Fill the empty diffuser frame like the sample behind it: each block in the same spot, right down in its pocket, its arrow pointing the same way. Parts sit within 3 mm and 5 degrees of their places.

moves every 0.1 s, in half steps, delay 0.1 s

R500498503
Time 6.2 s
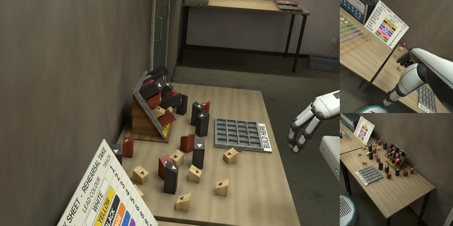C526 R618635479500600500400500503136t521485675i530648677m506649678r482650673l460647646e703548571

hold
Ri501500500m501500500r500485502l500497502
Ri503500500m502500500r501441491l502469509
Ri503500500m503500500r502417458l509424494
Rr503430425l510414454
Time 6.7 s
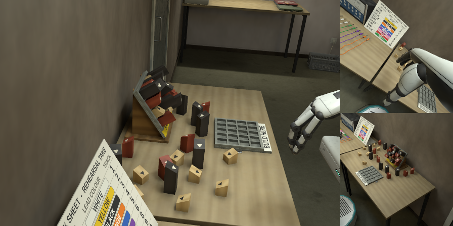C526 R618634479500600500400500503136t521485675i532648677m507649678r483607670l462626654e703548571

Rr502469435l506446436
Rl501487452
Rr501500492l499502479
Ri501498501r501500497l501502491
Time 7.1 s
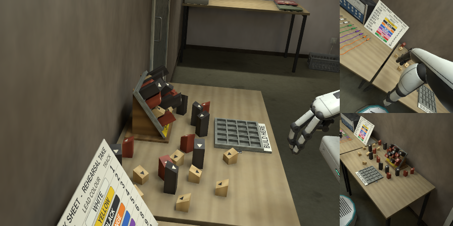C526 R618634479500600500400500503136t521484675i533648677m509649678r485557596l469555591e703548571

R493494510t500506501i501491501m500494500
R479486525t500511502i500486501m500488500
R460480545499500501500t500512501i500488500m500488500
R441480566500502503500t500513500i500490499m500488500
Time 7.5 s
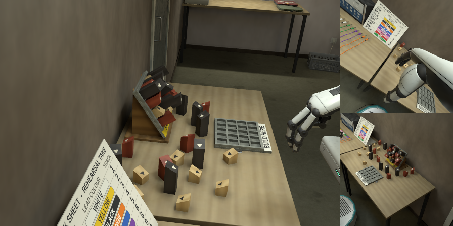C526 R616633481500600500400500503129t522490676i534638679m509643678r486557594l470556585e703548571

R431484578t500510500i500489500m500488500
R430488584500502503500t500511500i500488500m500488500
R433488587500502506500t500512500i500487500m500488500
R437490588t500510500i500488500m500488500
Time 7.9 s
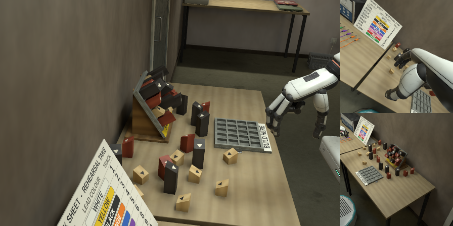C526 R600630498500600500400500504095t522507677i534622678m509625678r486557594l470556584e708549572

R440492591501502504500t500510500i500495500m500488500
R443494594503504506500t500510500i500495500m500495500
R445492597t500508500i500496500m500495500
R451494597501502504500t500502500
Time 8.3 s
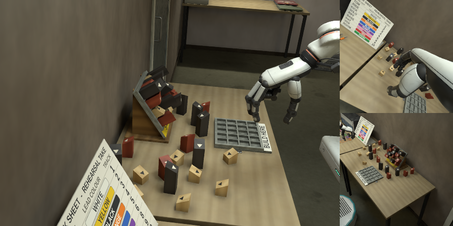C526 R586628517498600500400498505071t522520677i534612678m509613678r486557594l470556584e712549569

R455494599503502506500t501514498i499490499m500489498r500501497l500500497
R458496602503502506500t500501500i500499500m500499500r499500500l500499500
R463496605501502504500t500511498i500496499m500495499r500500498l500500499
R469496605501504504500t499494501i501505501m500504501r500500502l500500502
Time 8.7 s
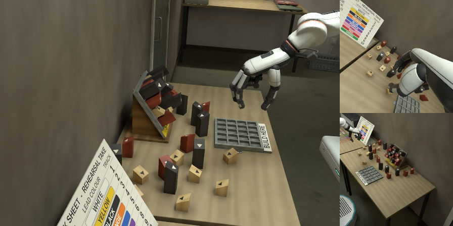C526 R576627539496600500400496505057t522528676i533606678m509607677r486557593l470555583e713549565

R473496607503504506500
R478498605
R483498608501502504500i500501500
R489498609501502504500
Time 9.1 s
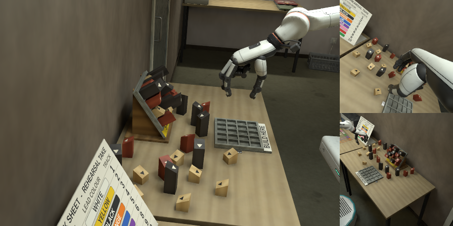C526 R570627561493600500400494507064t521524677i534609679m509609678r486557594l469556585e710548560

R494498609
R499500608503504503500
R504500608503504503500
R510500611504502504500
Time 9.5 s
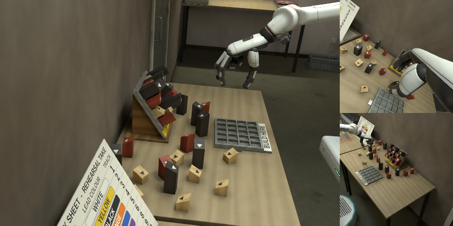C526 R568627585491600500401491508065t521523677i534610678m509609678r486557594l469556585e706548558

R514500610503502503500
R517500607503502503500
R521502606503502503500
R526504604501504501500
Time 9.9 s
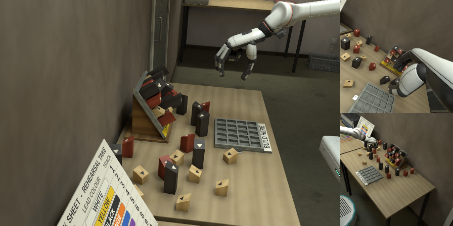C526 R571627609489599500401489509065t521523677i534610678m509609678r486557594l469556585e700547559

R529504604501504501500
R532504602501502501500
R534506599501502501500
R536508595501502501500
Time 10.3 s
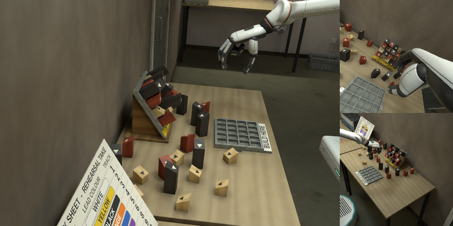C526 R576628632487599500401487511065t521523677i534610678m509609678r486557594l469556585e694547563

R530510573
R521510549503502500500
R512508522
hold
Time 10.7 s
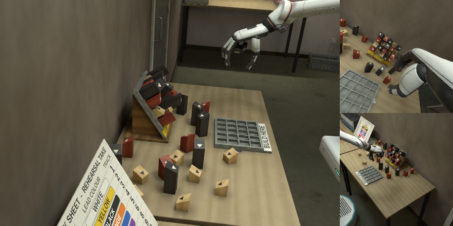C526 R581630645486599500402486511065t521523677i534610678m509609678r486557594l469556585e689548569

hold
hold
hold
hold
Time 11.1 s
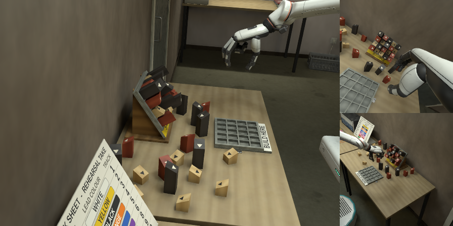C526 R582630646486599501402486512065t521523677i534610678m509609678r486557594l469556585e689548569

hold
hold
R501498499
hold
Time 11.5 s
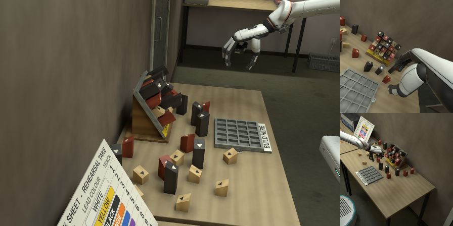C526 R582630646486599501402486512065t521523677i534610678m509609678r486557594l469556585e689548569

hold
hold
B503504500
B511513500
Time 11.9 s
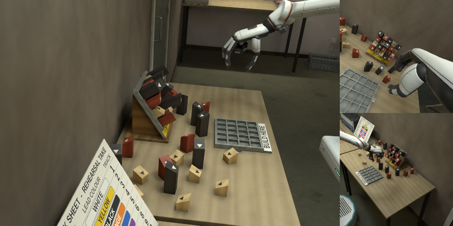C526 R582630646486599501402486512065t521523677i534610678m509609678r486557594l469556585e690548569

B521524500
B530534500
B535539500
B535540500
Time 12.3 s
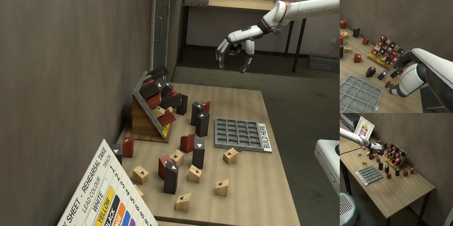C526 R574630637486599501402486512065t521523677i534610678m509609678r486557594l469556585e681548560

B531536500
B524528500
B515517500
hold
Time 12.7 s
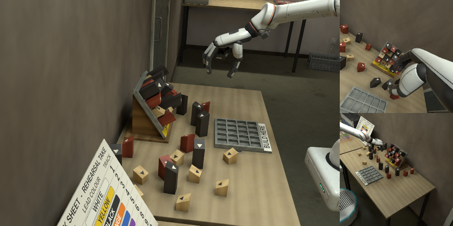C526 R558630621487599502402487512065t521523677i534610678m509609678r486557594l469556585e667548545

hold
hold
hold
hold
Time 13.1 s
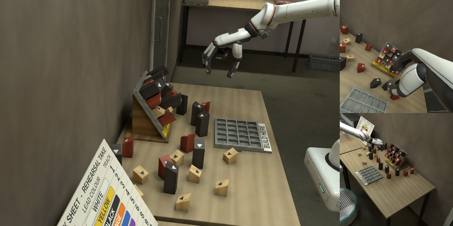C526 R558630621486599501402486512065t521523677i534610678m509609678r486557594l469556585e666548544

hold
hold
R492494486500504500500t500505500i500495500m500496500
R480492467499512499500m500495500
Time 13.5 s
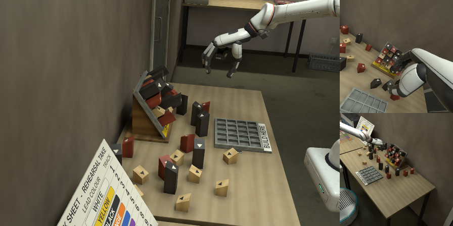C526 R558630621486599501402486512065t521523677i534609678m509609678r486557594l469556585e666548544

R465502442500518497500t500502500i500499500m500499500
R456516426502524496500t501508499i500496499m500497499r500500498l501500498
R455526425500524494500t500502500i500498500m500499500r499500500l501500500
R456530429499524496500t500507498i500495499m500496499r500500498l501500498
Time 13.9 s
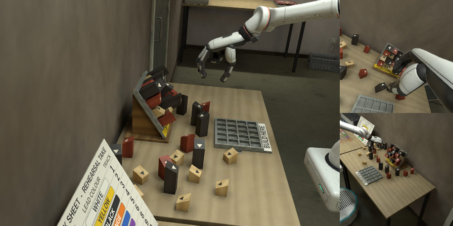C526 R552631610489599502404489524056t521528677i534605678m509606678r486557594l470556584e668547539

R459532435499522499500t500497500i500501500m500500501r500500501l500500501
R460532439499520499500t500497500
R461534440499520499500
R461536440499520499500
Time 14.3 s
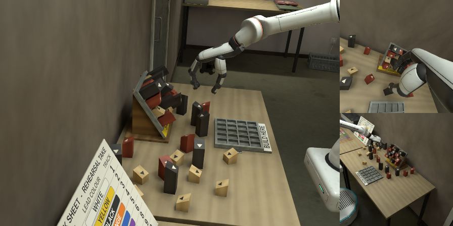C526 R542639594493600503410493542053t521529676i534604678m509604678r486557594l470556584e668547538

R463538439499520499500
R461542440499520499500
R459550435497522497500
R457556433497524497500
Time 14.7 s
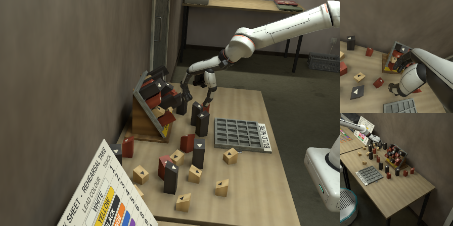C526 R533649581496600503417495555054t521529676i534604678m509605678r486557594l470556585e661548539

R456562432497524497500
R457570433497522497500
R461574440499520499500
R465578445497520500500
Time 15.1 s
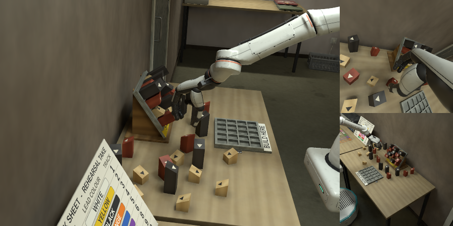C526 R524663566499600502428498569054t521529676i534604678m509605678r486557594l470556585e647551538

R473580457497514500500
R480580470497510500500
R491562484499506501500
R496538493
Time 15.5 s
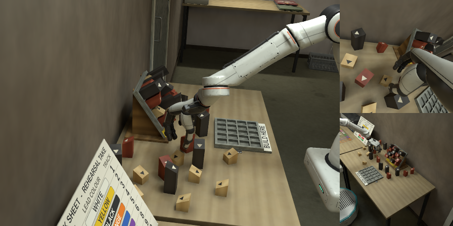C526 R518681557500600500435500576054t521529676i534604678m509605678r486557594l470556585e632557535

R501516499
hold
R504496502500500500500
hold
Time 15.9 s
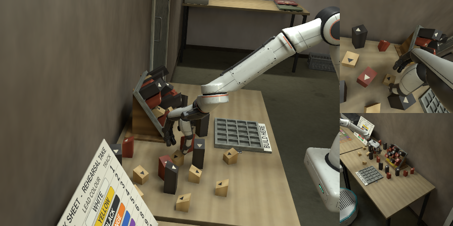C526 R518684556500600500436500577054t521529676i534604678m509605678r486557594l470556585e628559535

R501498501
hold
hold
hold
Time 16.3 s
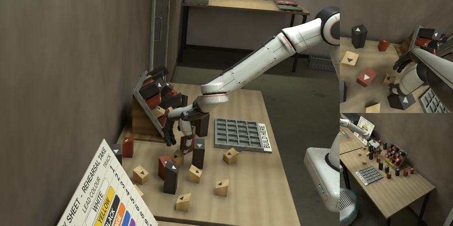C526 R518684556500600500436500577054t521529676i534604678m509605678r486557594l470556585e628559535

hold
hold
hold
hold
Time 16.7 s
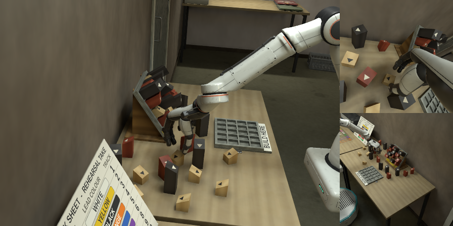C526 R518684556500600500436500577054t521529676i534604678m509605678r486557594l470556585e628559535

R503498503
hold
hold
hold
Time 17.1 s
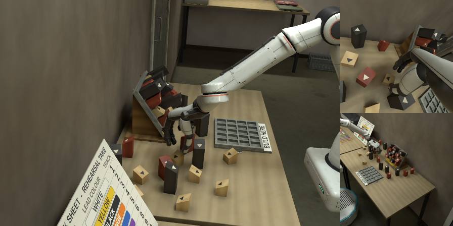C526 R518684557500600500436500577054t521529676i534604678m509605678r486557594l470556585e629559535

R503516500500496500500t500505500i500496500m500494499
R503536500500492500500
R501550501499492501500i500496500m500495500
R501548501t500503500i500496500m500496500
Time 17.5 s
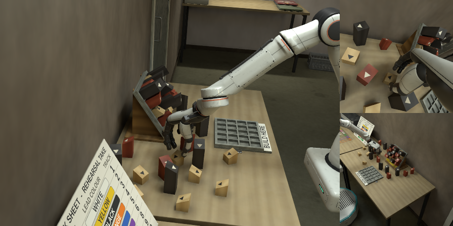C526 R518689557500600500433500574045t522533676i534601678m509599677r486557594l470556585e627560535

R503532500t500503500i500496500m500496500
R503514500t500503500i500496500m500495500
Rt500504500i500496500m500496500
Rt500499500i500496500m501500500
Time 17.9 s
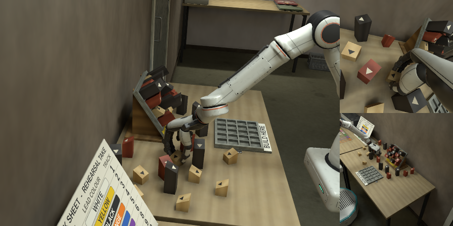C526 R518696557500600499432500573039t522535676i534596678m509595678r486557594l470556585e623562536

Ri500496500m500501500
Rt501513497i499495499m500494498r500500498l501500498
Rt502528493i498490497m499487496r500500496l501500496
Rt504539488i498485495m499482493r500500496
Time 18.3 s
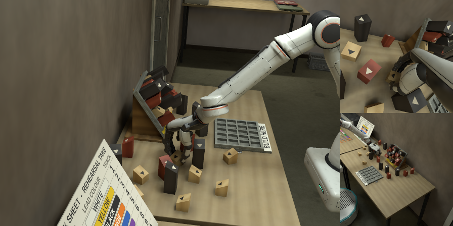C526 R518696557499600499432500574036t522537676i534593678m509594678r486557593l470556584e623562536

R501496501t503536488i498484495r500500496l501501496
R501478501t503536488i498482495m499481493r500500496l501501496
R503454506r500500496
R505426520500498500500r500501496l500501497
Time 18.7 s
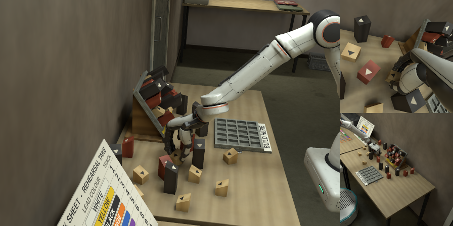C526 R518693557499600500432500574034t522539676i534594678m508593678r486557587l470557578e624562536

R508410541500494500500r500501496l500501497
R512414563500492500500
R517426577500490500500r499501496l500501497
R522440589499486499500
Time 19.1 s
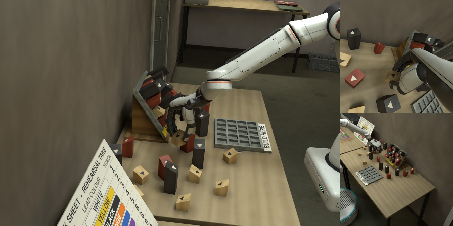C526 R520676567499600500429499570033t522538676i534593678m508593678r486558583l470558575e634556538

R528448594500484500500
R535458596500484500500r500502499l500501499
R540464594500484500500
R545472589503484500500
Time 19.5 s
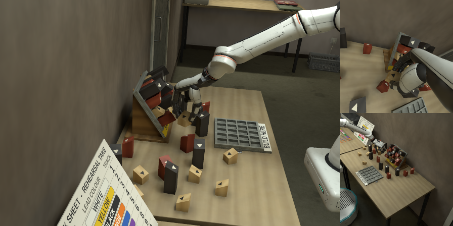C526 R525666585500600499422500563033t522538676i534593678m508593678r486559580l469559573e643553544

R549478583503484500500r499502499
R557486573500484500500
R561490566500482500500
R566496559500482500500
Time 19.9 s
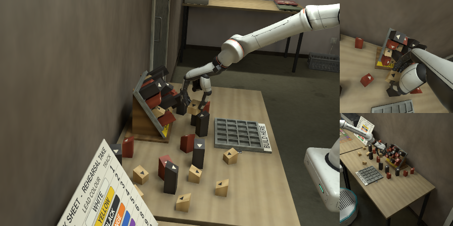C526 R536661605499600499414500551033t522538676i534593678m508593678r485561579l469560572e649551548

R570498552501484501500
R579502547501482499500
R588508539501480499500
R598514535500480500500
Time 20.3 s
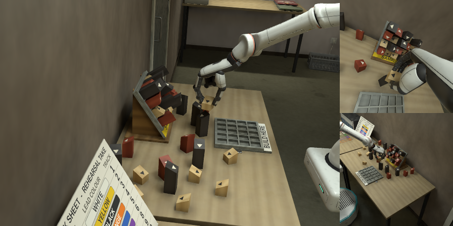C526 R550661616499600500409499541033t522538676i534593678m508593678r485561579l469560572e655550549

R604520524499480499500
R607524515500480497500
R605530504500482497500
R603534497500484497500
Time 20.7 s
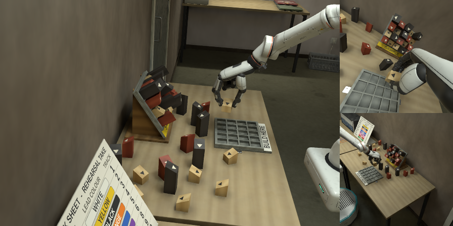C526 R574666622499600501403498525033t522538676i534593678m508593678r485561579l469560572e662549548

R602542490500484497500
R597548487497484497500
R587560485497486497500
R571566486499490496500t502536488
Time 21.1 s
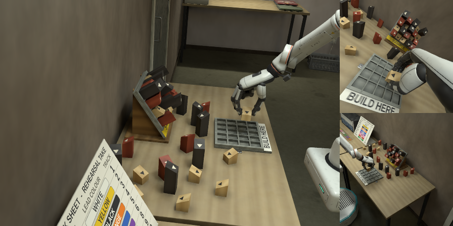C526 R593674621498600501401498515033t522538676i534593678m508593678r485561579l469560572e667548547

R546558488499494496500
R521542494499496496500
R506524497
hold
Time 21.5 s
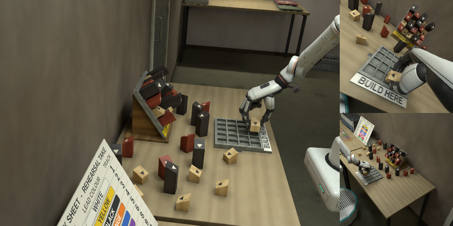C526 R604686619499600500401499510033t521538676i534593678m508593678r485561579l469560572e666549552

R500500497
hold
hold
hold
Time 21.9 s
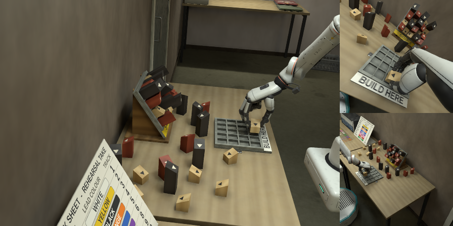C526 R604687619500600500401500510033t521538676i534593678m508593678r485561579l469560572e666549553

hold
hold
hold
R499500499
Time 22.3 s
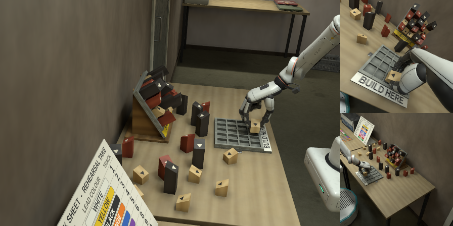C526 R604687619500600500401500510033t521538676i534593678m508593678r485561579l469560572e666549553

hold
hold
hold
R500502500
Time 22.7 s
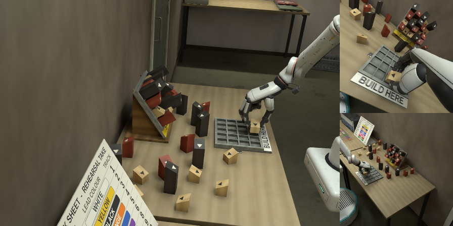C526 R604687619500600500401500510033t521538676i534593678m508593678r485561579l469560572e666549553

R500510500499498501500
R500516500
R500514500499498501500
R501508499
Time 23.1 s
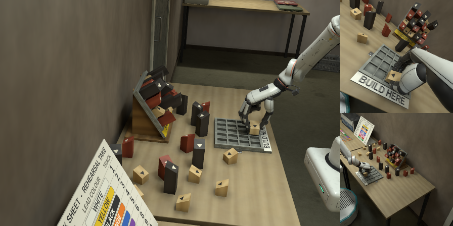C526 R604689619500600499400500509033t521538676i534593678m508593678r485561579l469560572e665550555

R501506499
R500506500
R500506500
hold
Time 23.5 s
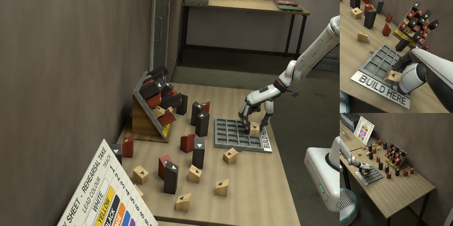C526 R604691619499600499400499509033t521538676i534593678m508593678r485561579l469560572e664550557

R499504499
R500502497
R500504497
R499506499
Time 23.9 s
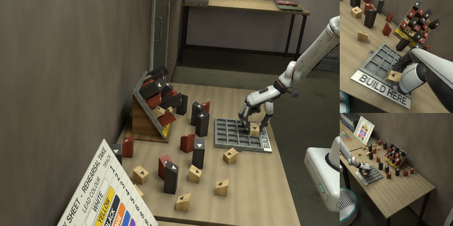C526 R604692619499600499400499509033t521538676i534593678m508593678r485561579l469560572e664551558

R499506499
R499506499
R499506499
R500506500
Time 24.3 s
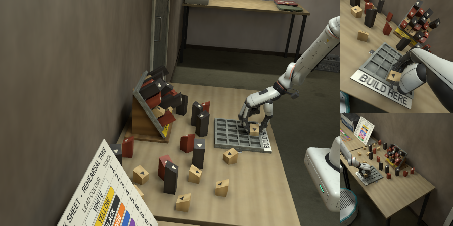C526 R604693619499600499400499509033t521538676i533593678m508593678r485561579l469560572e664551559

hold
hold
R500500500t502523494i499490497m500489496
R500502497t500504499i500498499m500498499
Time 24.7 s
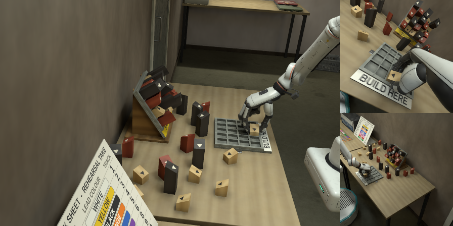C526 R604693619499600499400499509033t521538676i534593678m508593678r485561579l469560572e663551559

R500502497t500499500i500501500m500501500
R501500499t500499500i500501500m500501500
Rt500499500i500502500m500502500
R501494499t500498500i500502500m500502500
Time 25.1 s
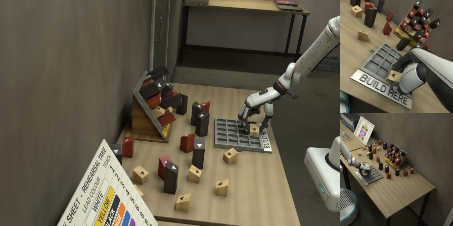C526 R604693619499600499400499509038t521536677i534595678m508595678r485561579l469560572e664551559

R501476499t500493500i500508500m500508500r500498503l501498503
R500456497t500489500i500512500m500512500r500499505l500498504
R495440488500496500500t500490500i500512500m500512500r501496507l501497508
R487434474500490500500r500498508l500499505
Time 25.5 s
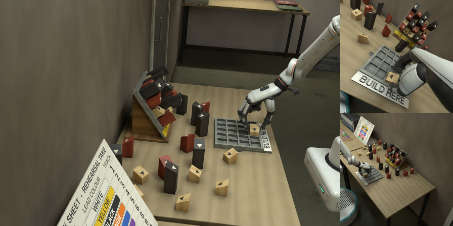C526 R604687619499600499400499508057t521527677i534605678m508605678r486559583l469558576e665550555

R475446447500478500500r500500505l501500504
R465462421500468500500r500500506l501500502
R460478409499464499500r500500503l501500502
R458488408499462499500r500500503l500500502
